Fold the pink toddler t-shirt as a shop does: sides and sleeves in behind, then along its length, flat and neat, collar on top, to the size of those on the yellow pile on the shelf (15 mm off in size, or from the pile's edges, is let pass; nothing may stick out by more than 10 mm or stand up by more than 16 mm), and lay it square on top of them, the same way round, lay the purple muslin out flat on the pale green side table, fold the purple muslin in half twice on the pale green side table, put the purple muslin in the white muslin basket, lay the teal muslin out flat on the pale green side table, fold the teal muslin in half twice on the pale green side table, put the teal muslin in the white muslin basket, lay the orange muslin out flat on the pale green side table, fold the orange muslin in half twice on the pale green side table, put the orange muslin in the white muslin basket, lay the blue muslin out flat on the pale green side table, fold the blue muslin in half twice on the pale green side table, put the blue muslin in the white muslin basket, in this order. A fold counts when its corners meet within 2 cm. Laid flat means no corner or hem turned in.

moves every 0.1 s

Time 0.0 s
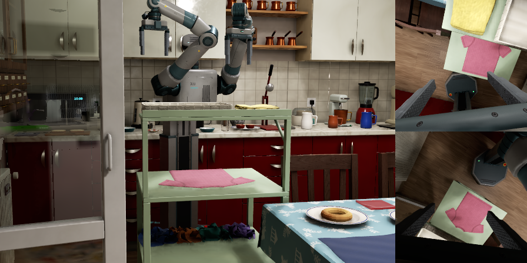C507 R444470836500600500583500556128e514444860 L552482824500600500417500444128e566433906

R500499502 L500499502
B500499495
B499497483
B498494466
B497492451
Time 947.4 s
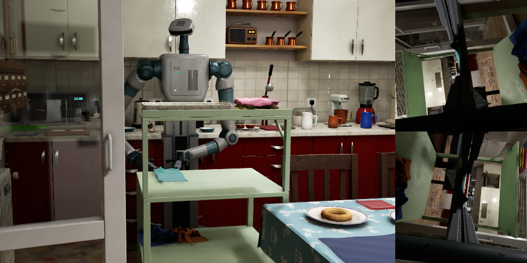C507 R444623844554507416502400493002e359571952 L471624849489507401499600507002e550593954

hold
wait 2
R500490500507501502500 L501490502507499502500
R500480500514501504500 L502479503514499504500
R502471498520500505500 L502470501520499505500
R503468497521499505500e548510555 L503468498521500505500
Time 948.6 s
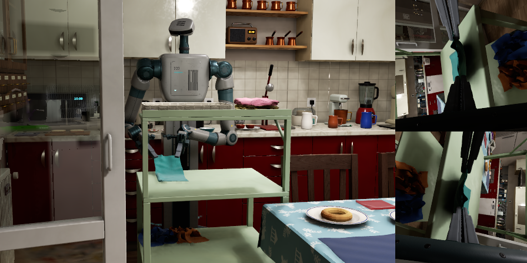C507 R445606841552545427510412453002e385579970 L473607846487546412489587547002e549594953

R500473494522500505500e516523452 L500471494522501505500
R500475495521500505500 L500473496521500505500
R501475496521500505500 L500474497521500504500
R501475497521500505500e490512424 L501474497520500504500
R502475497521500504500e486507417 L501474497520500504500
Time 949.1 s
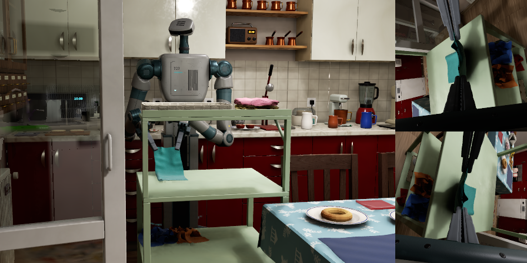C507 R445596838548567444514431429002e389587948 L473596844483569429484569571002e541593938

R501475497521500504500e488503414 L502475496520500504500
R502475497521499504500e487496411 L501474496520500504500
R502475497521499505500e484489410 L502474496520501504500e473484450
R502475497520499505500e481481410 L501474497520501504500e482480445
R501477498517499504500e483479425 L496473496516502505500e514474430
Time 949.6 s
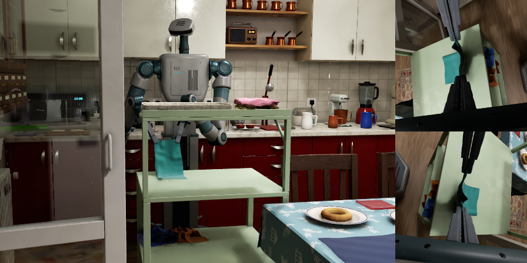C507 R446586836544583465517454413002e383586914 L473586842478584451481546587002e530588919

R500481500513499503500e486481444 L495477499512501504500e552463416
R500485503510499502500e490484461 L502485503510500502500e574454415
R501487504508500502500e492486470 L507491506509499501500e561459435
R501488504507500502500e493487473 L507492507509500501500e535470459
R500488503507500501500e494487474 L503490505508500502500e513481476
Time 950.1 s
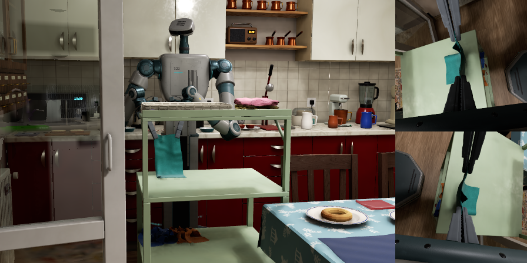C507 R446580836541589478519469407002e378579896 L473580842476590463480532592002e549574892

R499488503507500501500e494487475 L500489504508500502500e502487483
R499484503509500502500e488480468 L500485503509500502500e503482478
R501475505513500503500e478463451 L500476505514500503500e510469465
R501467506519499504500e471447438 L501467506519500504500e514456455
R500461507523500505500e471437434 L501461507523500505500e514452453
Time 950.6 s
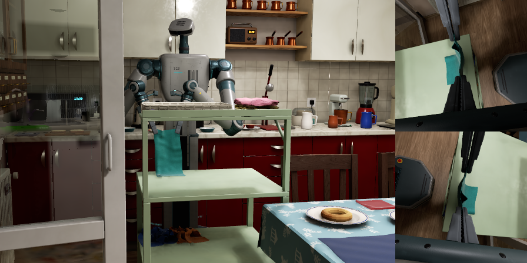C507 R446572837538592492520483403002e372569881 L473572843473594478479517596002e552564880

R498460510524500504500e476439442 L500460509524501505500e510455460
R496463515521500504500e481448456 L499463515521501505500e507463470
R496467521518500503500e484457469 L497468521518500504500e505471478
R496471524516500503500e485463477 L496471524516500504500e506475483
R496479526515500503500e482466486 L496479526515500503500e510479486
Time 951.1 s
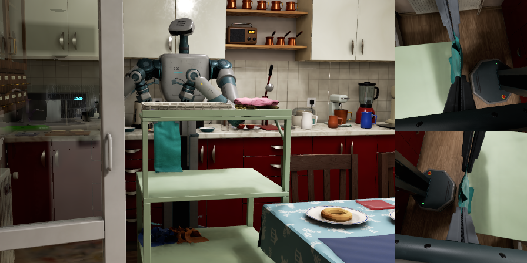C507 R444559843532593518520512403002e364548863 L472559849467594505480488597002e555550868

R495495529512500502500e475471498 L495495529512500503500e517484492
R495514527508500501500e468476510 L496514527508500502500e525489498
R497530518503500500500e467481517 L497531518503500501500e531491502
R499535507499500499500e473485516 L500535507499500500500e530491502
R501526500e483490510 L501527501e521493502
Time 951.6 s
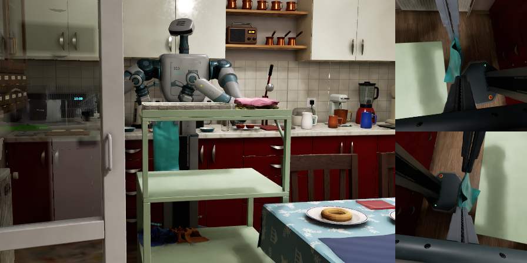C507 R442564851530591528520522405002e353538865 L470564857466593514480478595002e564544866

L502514498
hold
hold
hold
hold
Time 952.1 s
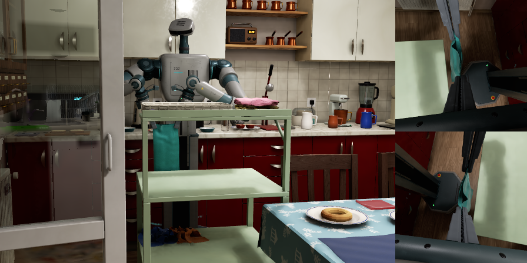C507 R443567850531591526520521404002e350536866 L470567856465593513480479596002e567543867

hold
R501499502 L501499502
hold
hold
hold
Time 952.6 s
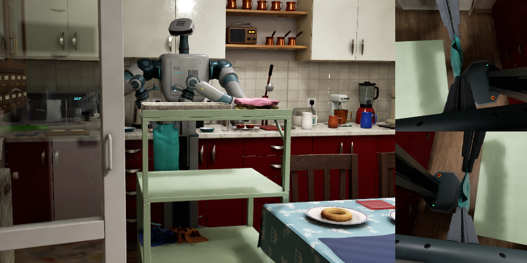C507 R443567851531591526520521404002e350536866 L470567856465593513480479596002e567543867

hold
hold
R503502492498500500500 L502502492498500500500e506491496
R505505482496500499500 L504505482496500499500e511483493
R507507474494500499500 L506508473495500499500e512482493
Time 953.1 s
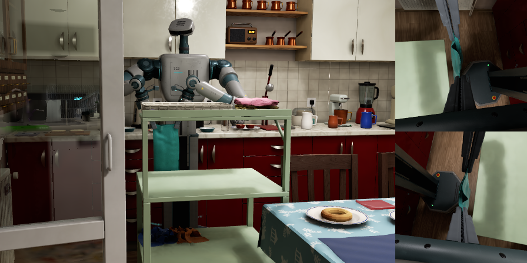C507 R443568848531592525520519404002e351537866 L471568854466593511480481596002e568541866

R507508470494500499500 L507509470494500499500
R507509469493500499500 L507509470494500499500
R507509470493500499500 L507509470493500499500
R507511470493500499500 L507511470493500498500
R507514470492500499500 L507514470492500498500
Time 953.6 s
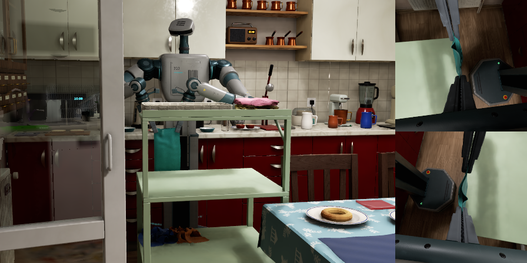C507 R446572836533593517521511403002e354539864 L473572841467594504480489597002e570538864

R507516469492501498500 L508516469492500498500
R507517469492501498500 L508517469492500499500
R507517469492500498500 L507517469492500499500
R508517469492500499500 L507517469492500499500
R508517469491500499500 L507517469491500498500
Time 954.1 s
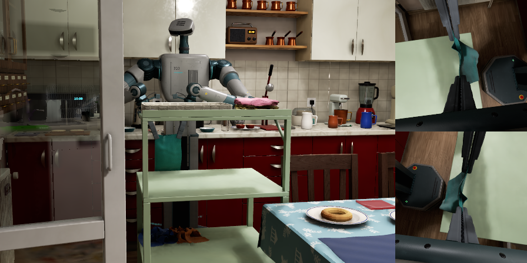C507 R448579823535593508521501402002e358542863 L475579829470595495480499598002e571538865

R507517469491501499500 L508518469491500498500e498509504
R507518468489500498500 L508519468489500498500e498511506
R508520467488500497500 L508520467488500498500
R508521466486500497500 L508520466486499498500
R508522466485500497500 L508521466485499497500
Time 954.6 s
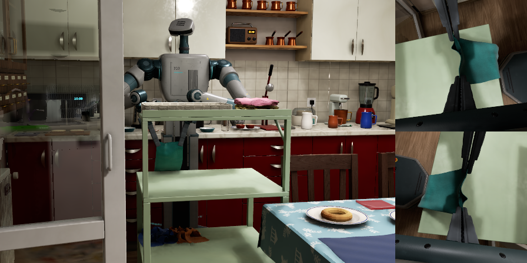C507 R451587809538593495520486403002e360545863 L478587815472594481480514597002e571541866

R507522466485501497500 L508522466485500497500
R508521466485501497500 L508522466485500497500
R507520467485500497500 L508520466485500497500
R508518468484500497500 L508518468484500497500
R507517468484500497500 L508517469484500497500
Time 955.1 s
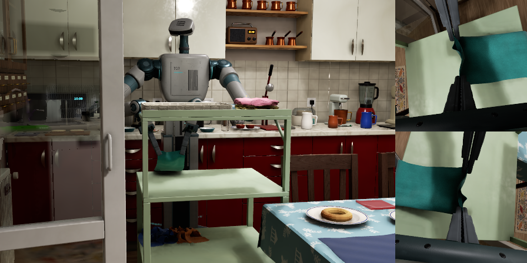C507 R454596795541588477519466408002e362550866 L481596801476590462481534592002e570544869

R507516471484500497500 L507516471485500497500
R505511479 L506511479489500498500
hold
R502501496497501499500
R501499500
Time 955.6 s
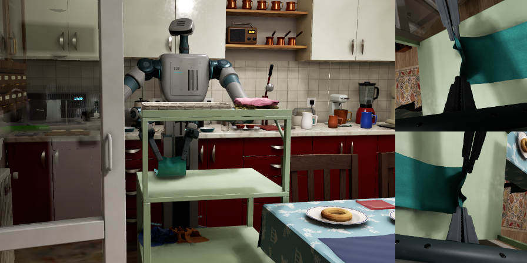C507 R455601787544583465518454413002e364554869 L483601793479584451483547587002e570547870

R501498501
hold
R501498497499500500500 L501500497498500500500
R503499490497500500500 L503500490496499500500
R504499488496500499500 L504500488495499500500
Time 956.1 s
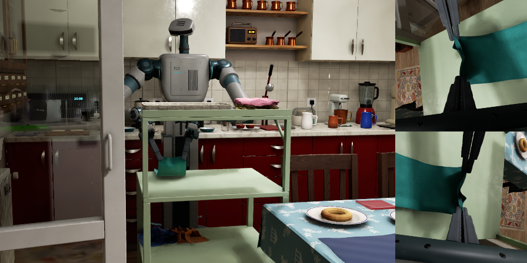C507 R456601786544582463518452414002e364554869 L483601792479583449482548586002e570547870

R503499491 L503499491
R500499501497500499500e501505504 L501499502497500499500
R498499514496500499500 L498500514496500499500
R496500525494500499500 L495501525494500499500
R494501531493500499500 L494501531493500499500
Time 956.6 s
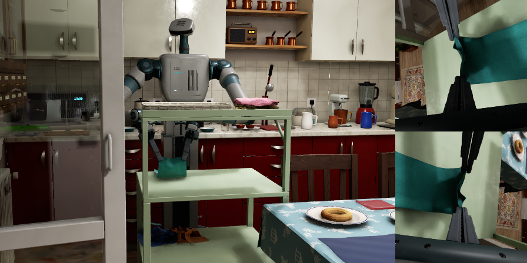C507 R456601787545579459517447417002e363556872 L483602792480581445482553583002e571549872

R494501533493500499500 L494500532493500499500
R494501533493499499500 L494501532493500498500
R495502531493500498500 L494503531493500498500
R495505531493500498500 L494506531493500498500
R495508530493500498500 L494508531493500499500
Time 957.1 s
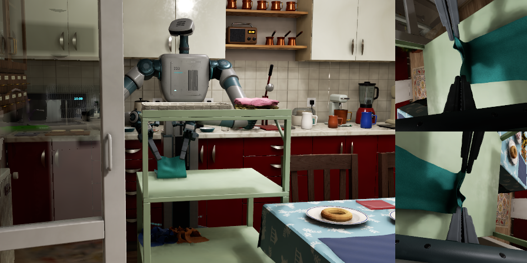C507 R453602799547574452516439422002e355558884 L480603805481575437484561578002e572556879

R495509531493500499500 L495509531493500499500e499517517
R495510531493500499500 L495510531492500499500e499517517
R494510530492500499500 L495510530492500498500
R494511530492500498500 L494511530493500498500
R495512530492500498500e493510542 L494512529493500498500
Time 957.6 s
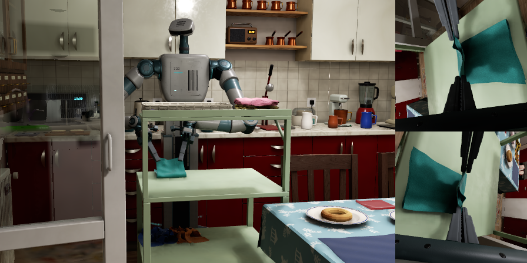C507 R450607811548568445515431429002e350560899 L478607817483569429485569571002e572564886

R495513530492500498500e497512545 L494514530493500499500
R496514530492500499500e503517551 L494514530492500499500
R495512525494500499500e507517548 L496512525493500499500
R497508516496500500500 L497507516
L499503508
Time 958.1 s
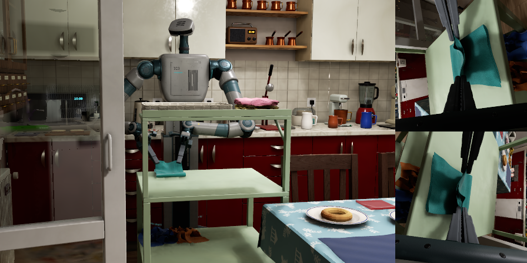C507 R448612822550562439514425435002e350566917 L476612827484562423487576564002e570570894

hold
hold
hold
hold
R501501506499500499500e504505510 L501501505499500500500
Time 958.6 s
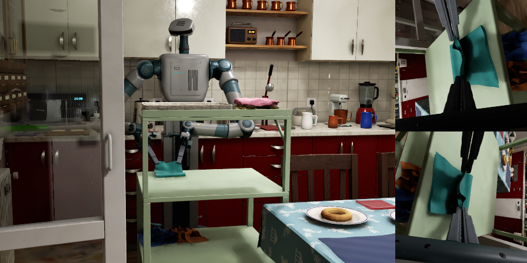C507 R448612822549561438514425436002e350566918 L476613828484562423487576564002e570571894

R501504509498500499500e509510521 L501504509498500500500
R501506512497500499500e513514529 L501506513
R500507512e515514532 L500507515497500499500
R500507512496501500500e515513531 L500507515497500499500
R500507512496501499500e515512531 L500508515497500499500
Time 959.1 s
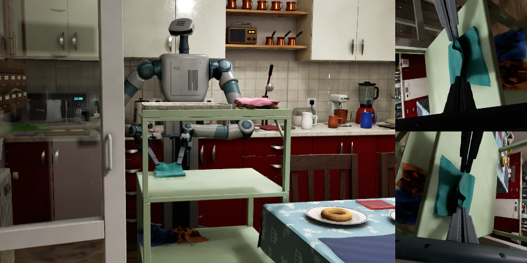C507 R448615826550559437513423438002e355571928 L476615832485560422487578562002e570573898

R499509513495501499500e516511534 L500509515496500499500
R499510514495500499500e517511536 L500511516495500499500
R500511515494500499500e518509537 L499511516494500499500
R500510514494500499500e517508534 L499510516494500499500
R500508511e512505524 L499507512
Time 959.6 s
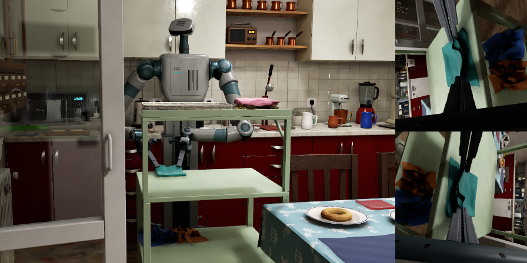C507 R448619831551554433512418444002e361574942 L475619838485555418488582557002e569577903

Re507503513 L500504507
L501501503499500500500
hold
hold
hold
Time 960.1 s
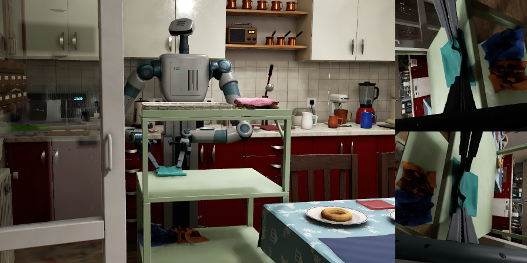C507 R448620832551552432511417445002e363575946 L475621839486553417489583555002e569578905

R501497501499500500512 L501497500500500500512
R501496500
R501496500e504502502 L501496499
hold
hold
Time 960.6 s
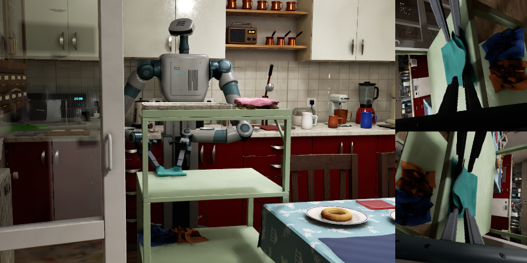C507 R448620832551552431511417446014e363576946 L475620839486554417489583555014e569577904

L500499501
hold
hold
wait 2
R498498505 L501498506499500500500
R496497509e500498511 L502498511
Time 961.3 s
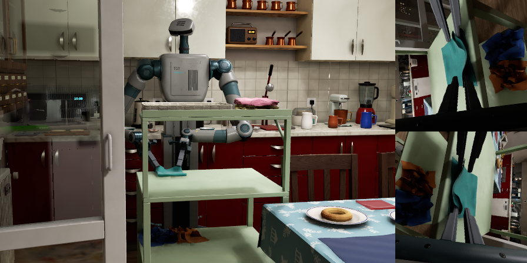C507 R448619832551552431511417446014e363576947 L475620839486553417489583555014e569577905

R494497513e501497517 L503497516
R493497515e502497520 L503497517499500500500
R493497515499500500500e502496520 L503497517498500500500
R493497515e501495519 L503497516
R494495514e499495517 L502495515
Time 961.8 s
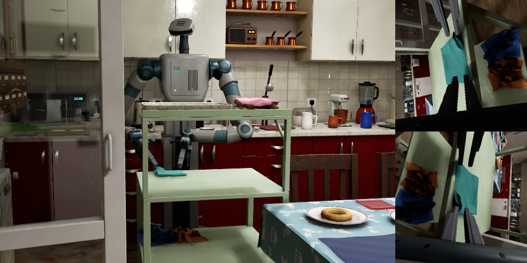C507 R445618838551551431511417446014e364574954 L476619846486552416489584553014e570579908

R495492514501499500500e496494514 L501492515501500500500
R495490514e495493512 L500490515
R495489514502499499500e494492511 L500489515502500500500
R496489515502498499500e494492511 L499489515
R496489514502498499500e494493510 L500490514502499501500
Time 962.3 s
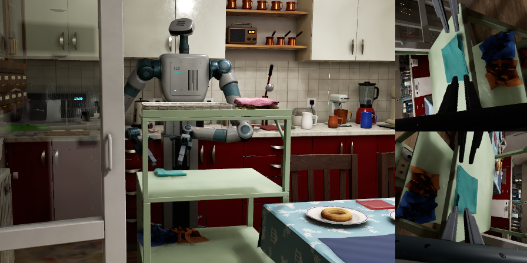C507 R442615843553553433511418444014e362571959 L476615852485553417489583555014e570580910

R497492511e496495507 L500492510
R499495506e498497503
L500498502500500500500
hold
hold
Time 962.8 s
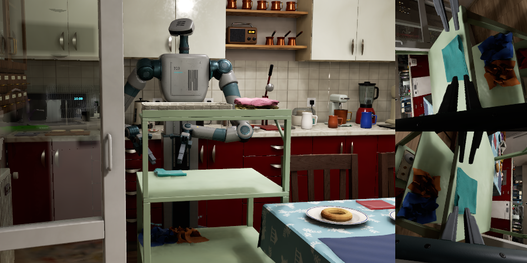C507 R442613845553553434511418444014e361570961 L476614853486554417488582556014e570580911

hold
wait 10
R501506503495500499540e507501511 L500506502494500499540
R501512506489501498540e512501520 L498513504489500498540
R501518508484501497540e514500525 L497519506485500497540
R501519509482502497536 L497521506483500496533
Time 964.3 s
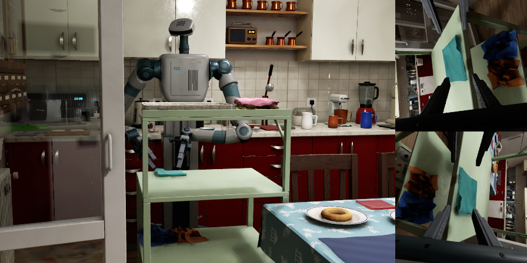C507 R442617846554546430510413451054e363570966 L475617854487547413490587548056e569582913

R501520509482502497500 L497521506482500496500
R501520507482502497500 L497522504482501496500
R503517500484501498500e494503485 L498519496484501497500
R506514491486501498500e496508475 L499517486486501497500e487502497
R509512483488501498500e500512468 L501515478488500497500e487500491
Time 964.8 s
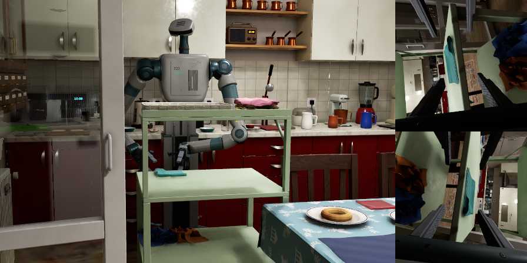C507 R443624847554526420505404473080e363570964 L474626853488526404494596527080e563585918

R510511479489501498500e504514467 L502514475489500498500
R510509476492501499500e508514470 L503511476
R510506475 L504508479
R510504474 L504506480
R509504475 L504505482
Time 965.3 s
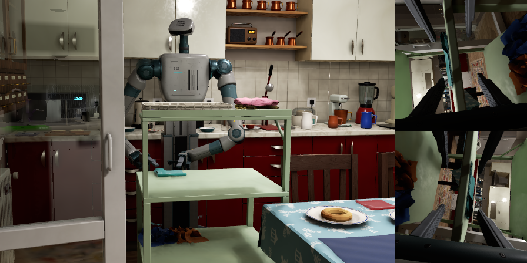C507 R447628837553516417503401483080e366576952 L475630844489516402496598517080e560584914

R507506482 L503505487
R504509490 L502504494
R502511498 L501504499500500499500
R501511500 L501503501
hold
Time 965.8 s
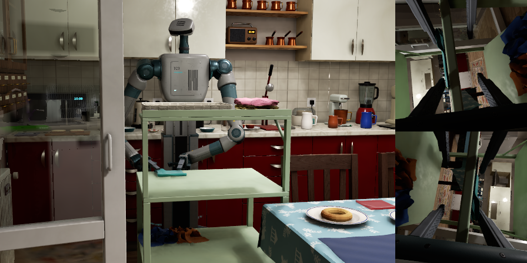C507 R448632833553516417503402483080e368578947 L475632840489517402497598517080e559584913

hold
R501501501
hold
hold
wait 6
R500500501 L500501501
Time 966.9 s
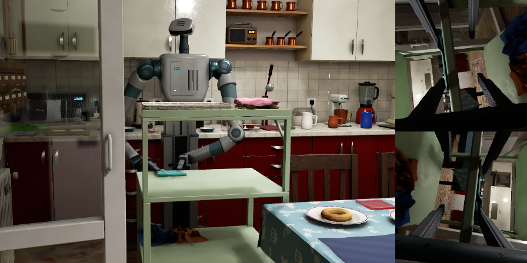C507 R448633833553516417503402483080e368578946 L476633840489517402497598517080e559584913

R500502501 L500502501
R500504500 L500503501500500501500
R501504500 L501503500
L501502500
hold
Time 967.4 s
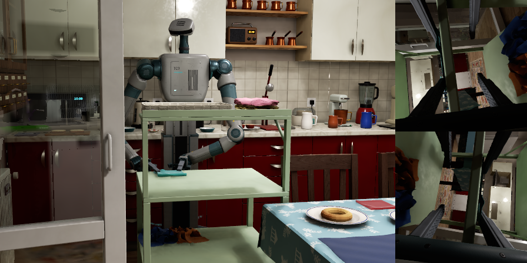C507 R449634832553516417503402483080e368579945 L475634840489517402496598517080e558584913

R500500501
hold
hold
hold
hold
hold
R500500501
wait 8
R500501501 L500500502
R499501505 L500500504
R498500509 L499500508
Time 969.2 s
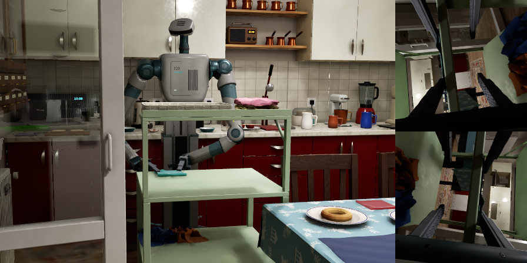C507 R448635833554516417503401483081e368578945 L475634840489516402496598517080e558584914

R498500513 L499500510
R498500515 L499500512
R498500516 L499500512
R497501516 L499500512
R497501515 L498500512
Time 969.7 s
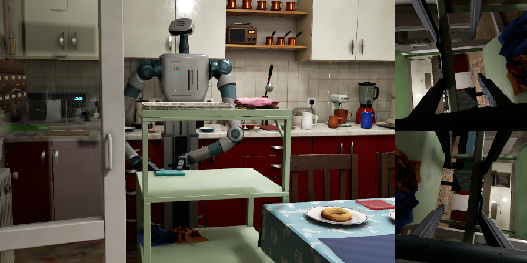C507 R447635838553516417503401483081e367577949 L475634845489516402496598517080e558585916

R497500515 L498500512
R497500515 L498500512e499501502
R497500515 L499500511
R498500511 L499500508
L500499505
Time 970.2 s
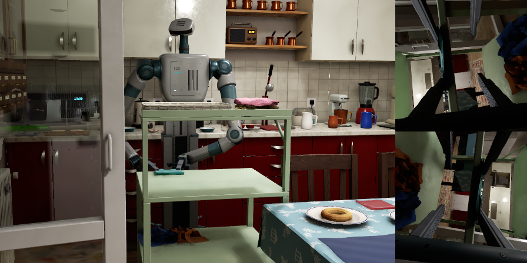C507 R446635843553516417503401483081e365575952 L474634848489516402496599517081e557586917

R500496504 L500495503
R500491503500499500500 L500490502499500500500
R500486503497499500500 L500486502497500499500
R500482503493499499500 L500483502493500499500
R500481503491500498500 L501482502491500498500
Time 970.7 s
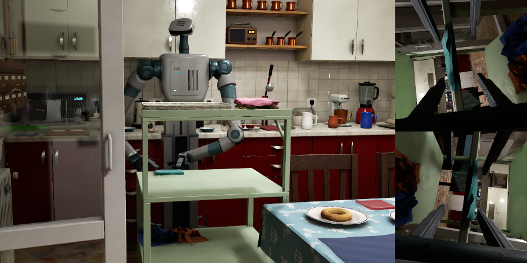C507 R446631844554513417503401487080e364574953 L474630849489513401497599513080e558586917

R500482503490500498500 L501483502490500498500
R500486502 L501488501492500499500
R501492501495500499500 L500493501
R501496501 L501497501498500500500
hold
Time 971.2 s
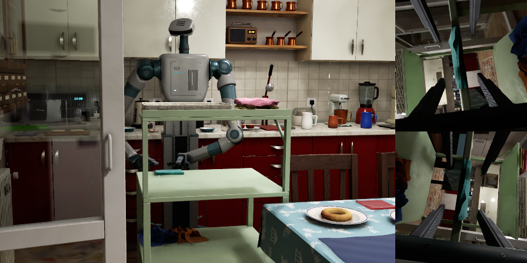C507 R446627844554505416501400495080e363574953 L474627849489505401499600505080e557586918

hold
hold
R500498502501500500492 L500498502501500500492
R500497503502500501500 L500497502
R500495504502500501492 L500495503502500500500
R500494504501500500492 L500494503501500500492
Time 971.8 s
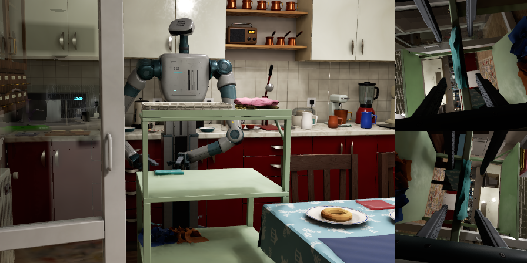C507 R445626845554506416502400493068e363573954 L474626850489506401499600506072e558586918

R500493503500501500492 L500493503
R500493503500501500492 L500493503500500500492
R500493502500500500492 L500493502
R501493502500500500492 L501494501500500500492
R501494501500500500492 L501494501
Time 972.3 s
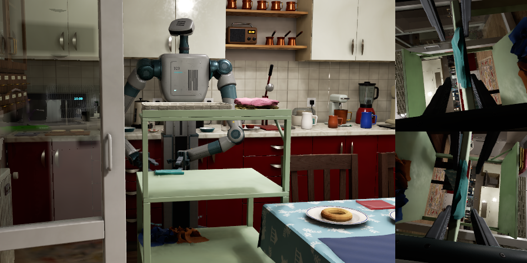C507 R445624845554507416502400493048e362573956 L473624850489507401499600507048e559586918

R501494500500500500492 L501494500500500500492
R501495499500500500492 L501495500
R501496499500500500492 L501496499499500500492
R501498499 L501498499
hold
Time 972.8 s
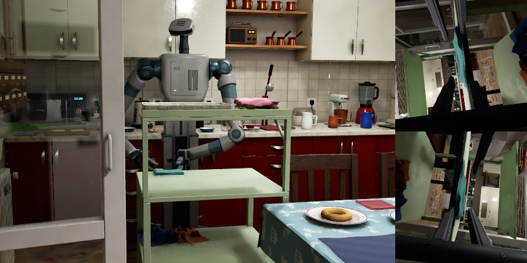C507 R445622845554507416501400492032e362572956 L474622850489507401499600507032e560586917

hold
L500499501
hold
L500499501500500500497
R500500501499500500492 L501501501500500501492
R500502501 L501503502e498500498
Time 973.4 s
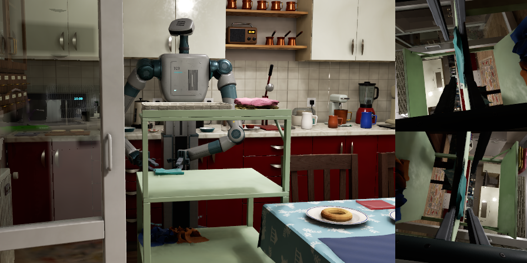C507 R445623845554507416501400493024e362573956 L474622850489506401499600507024e559586917

R500503501499500500492 L501504502500500501492
R501502501499500500492
R501501502499500500492 L500501501500500500493
R501500502500500500493
R501499502500500500495 L500499501500500500497
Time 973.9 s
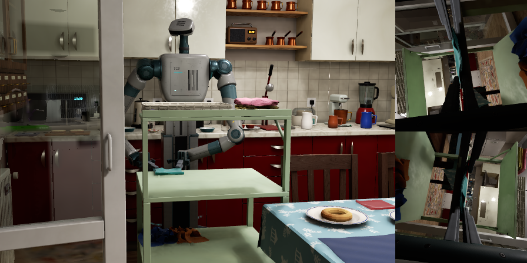C507 R445624845554506416501400494004e363573955 L474624850489506401498600507003e559585917

R501499501500500500497
R501499501500500501497 L501499501500500500497
hold
hold
hold
R500489502502500500500 L500490503502499501500
